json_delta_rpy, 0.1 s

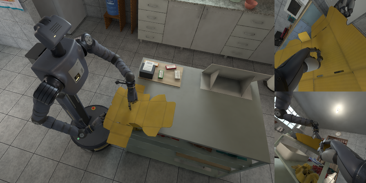R 316 -100 846, 56 70 -44, 35 29 89, 0, tips 33 78 95, 28 103 124, 6 40 64, -10 38 59, -22 37 54. L 468 59 888, 15 10 -98, -26 96 6, 0, tips 33 -78 95, 29 -110 121, 6 -40 64, -10 -38 59, -22 -37 55. Base. Camera 678 -565 2002, -15 54 -83, 96 27 1

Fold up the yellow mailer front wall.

{"right": {"position": {"x": 7.5, "y": -2.7, "z": 7.6}, "rotation": {"roll": -3.5, "pitch": -1.1, "yaw": -1.6}, "index": {"index_x": 0.0, "index_y": 1.4, "index_z": -0.2}}}
